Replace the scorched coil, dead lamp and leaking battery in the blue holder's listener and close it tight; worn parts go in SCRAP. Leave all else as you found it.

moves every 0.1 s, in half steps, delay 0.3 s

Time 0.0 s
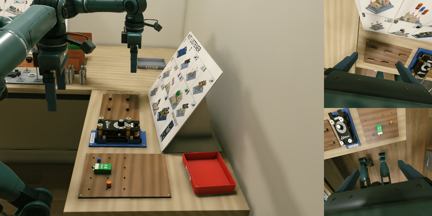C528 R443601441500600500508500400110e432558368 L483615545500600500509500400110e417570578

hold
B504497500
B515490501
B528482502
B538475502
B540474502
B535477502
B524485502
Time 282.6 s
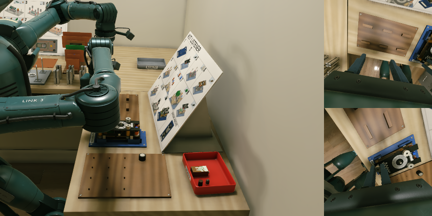C528 R463635482500600499598500483015e474587408 L460621533500600500508500400068e408578586

R498502500500616500500
R498502498500620502500
R498502500500622502500
R498502500500622502500
R498500500500622502500
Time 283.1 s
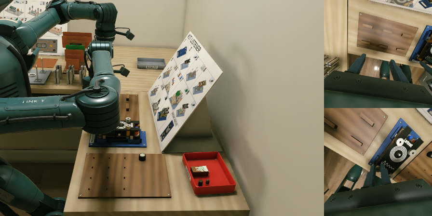C528 R463637482500600500573500432015e474588408 L460621533500600500508500400068e408578586

R496500500500622500500
R496500500500622500500
R496500500500620502500
R498500500500622502500
R498500500500622502500
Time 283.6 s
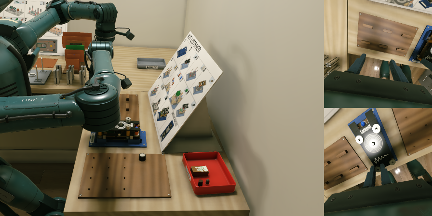C528 R463637482500600500470500405015e474586407 L460621533500600500508500400068e408579586

R498500500500622500500e498484500
R498500500500620500500
R498500502500622500500
R498500500500622500500
R498500500500622500500
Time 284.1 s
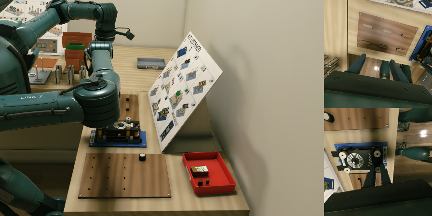C528 R463637482500600500401500484015e473583407 L460621533500600500508500400068e408579586

R500500500500622500500
R500500500500622500500
R500500500500622500500
R500500500500622500500
R500500500500622500500
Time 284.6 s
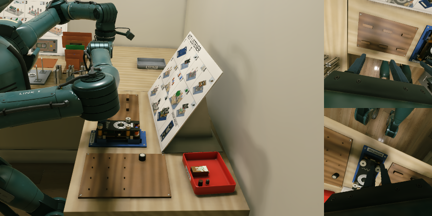C528 R463637482501600500434501575015e473580407 L460621533500600500508500400068e408579586

R500500500500622500500
R500500500500618500500
R500500498500598500500
R500500498500572500500
R500500498500540500500
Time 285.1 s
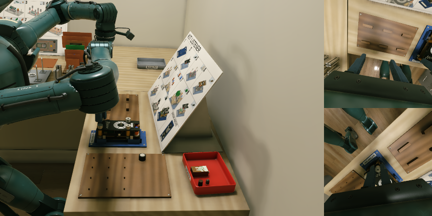C528 R463637482501600499539500592015e472576408 L460621533500600500508500400068e408579586

hold
hold
hold
R498500498500450500510
R498500498500400500506
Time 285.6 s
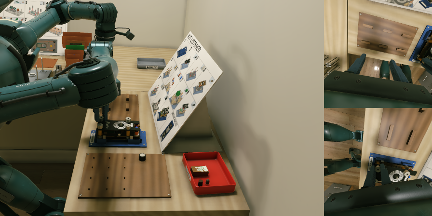C528 R463637482500600499587500549015e472574408 L460621533500600500508500400068e408579586

R500500500502378500500
R502500500500378500500
R502500500500378500500
R500500502500380500500
R500500500500380500500
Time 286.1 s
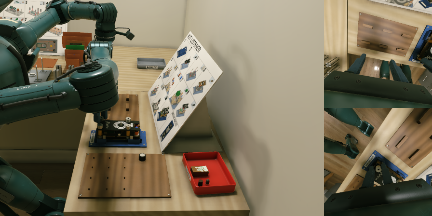C528 R463637482500600500547500588021e472576408 L460621533500600500508500400068e408579586

R500500500500378498500
R500500500502378498500
R500500500500378500500
R500500500500378500500
R500500500500378500500
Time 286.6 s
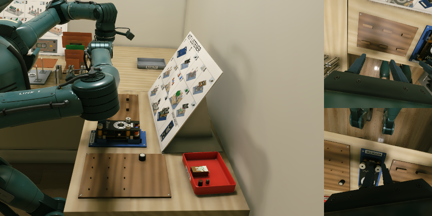C528 R463637482501600500441501581021e473580407 L460621533500600500508500400068e408579586

R500500500500378500500
R500500500500378500500
R500500500500378500500
R500500500500378500500
R500500500500378500500
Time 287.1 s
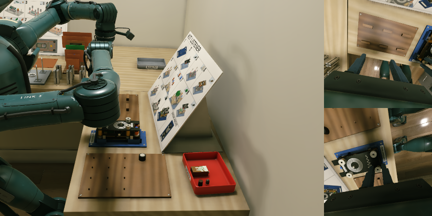C528 R463637482500600500402500483021e474584407 L460621533500600500508500400068e408579586

R500500500500380500500
R500500500500380500500
R500500500500378500500e500500500
R500500500500378500500
R500500500500378500500
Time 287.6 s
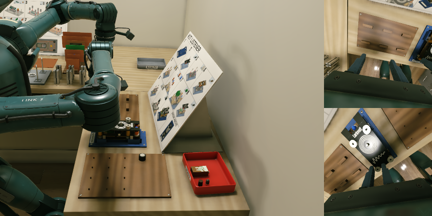C528 R463637482500600500472500404021e474587407 L460621533500600500508500400068e408579586

R500500500500378500500
R500500500500382500500
R500500500500404500500
R500500500500438500490
R500500500500512500500
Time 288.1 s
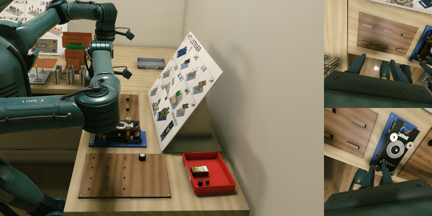C528 R463637482499600499574500433021e474588408 L460621533500600500508500400068e408579586

R498500500500580500500
R498500500500614500500
R498500500500622500495
R500500500500622500504
R500500500500622500500
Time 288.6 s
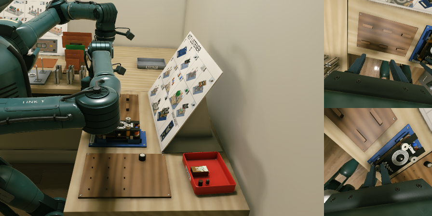C528 R463637482500600499591500458015e474588408 L460621533500600500508500400068e408579586

R500500500500622500500
R500500500500622500500
R500500500500622500500
R500500500500622500500
R500500498500622500500
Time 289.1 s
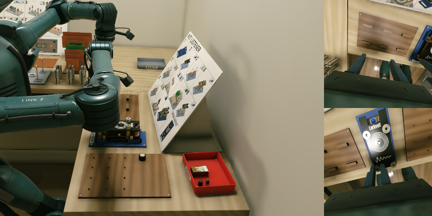C528 R463637482500600500503500400015e474586408 L460621533500600500508500400068e408579586

R500500498500622500500
R500500498500622502500
R498500498500622502500
R498500498500620500500
R498500498498622500500
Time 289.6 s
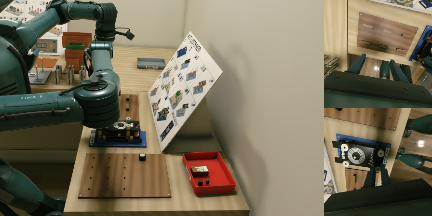C528 R463637482500600500407500464015e474584407 L460621533500600500508500400068e408579586

R498500498500620502500
R498500498500620502500
R498500498500622502500
R498500498498622502500
R498500498498622502500
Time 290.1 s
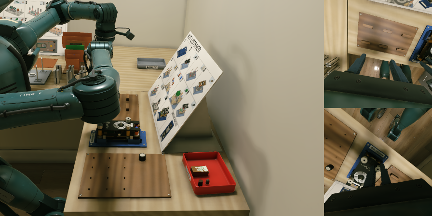C528 R463637482501600501427500568015e473581407 L460621533500600500508500400068e408579586

R496500500500620502500
R496500500500622500500e496478502
R496500500500618502500
R498500500500596502500
R498500500500562502510
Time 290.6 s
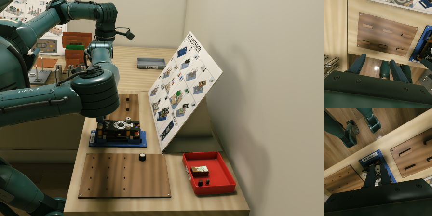C528 R463637482501600500529500596015e473578407 L460621533500600500508500400068e408579586

R498500500500488500506
R498500500500418500500
R500500500500384500500
R500500500500380500500
R500500500500380500500
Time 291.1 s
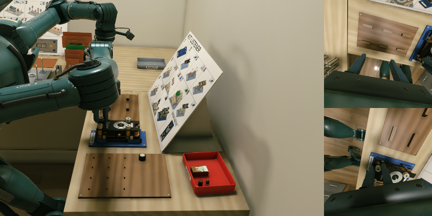C528 R463637482500600500583500556020e472575408 L460621533500600500508500400068e408578586

R500500500500378498500
R502500500500378498500
R500500500500378500500
R500500500500378500500
R500500500500378500500
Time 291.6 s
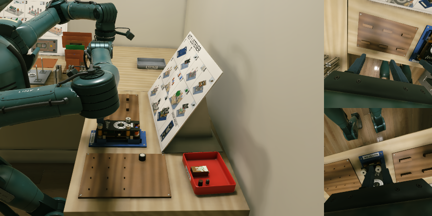C528 R463637482500600500483500598021e473579407 L460621533500600500508500400068e408578586

R500500500500378500500
R500500502500378500500
R500500500502378500500
R500500500502378500500
R500500500500380498500
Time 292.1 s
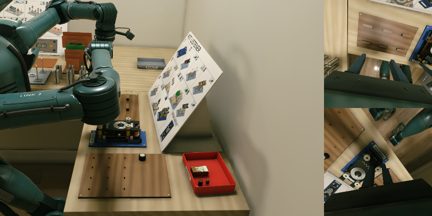C528 R463637482500600500404500527021e473583407 L460621533500600500508500400068e408578586

R500500500500378498500
R500500500500378500500
R500502500500378500500
R500502500500378500500
R500500500500378500500
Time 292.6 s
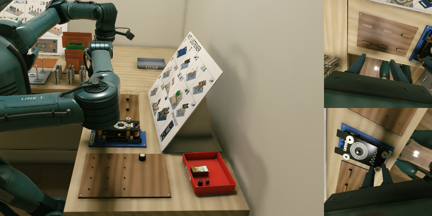C528 R463637482500600500433500425021e474585407 L460621533500600500508500400068e408578586

R500500500500378500500
R500500500500380500500
R500500500500378500500
R500500500500382500500
R500500500500404498500
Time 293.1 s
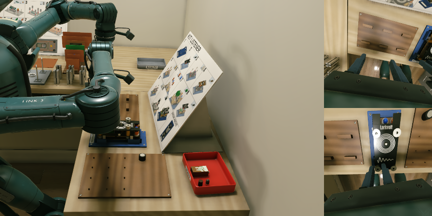C528 R463638482499600500538500408021e474588408 L460621533500600500508500400068e408578586

R500498500500430500500
R500498500500462500500
R500500500500486500500
hold
hold
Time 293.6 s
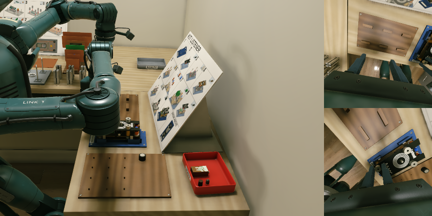C528 R463637482500600499597500475021e474589408 L460621533500600500508500400068e408578586

R500500500500550500490
R500500500500600500500
R498500500500620500500
R498500500500622500500
R498500500500622502495
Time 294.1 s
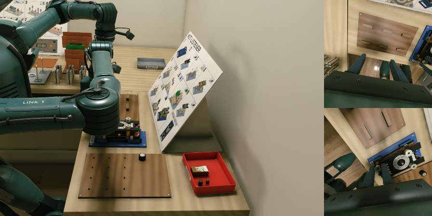C528 R463637482500600500595500469016e474589408 L460621533500600500508500400068e408578586

R500500500500622502500
R500500500500622500500
R500500500500622500500e500488496
R500500500500622500500
R500500500500622500500
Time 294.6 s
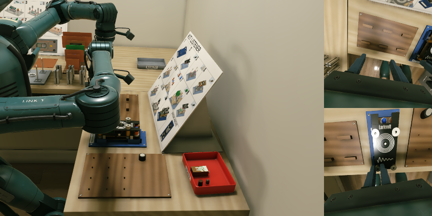C528 R463637482499600500525500403014e474587408 L460621533500600500508500400068e408578586

R500500498500622500500
R500500498500622500500
R500500498500622502500
R500500498500622502500
R498500498500622500500
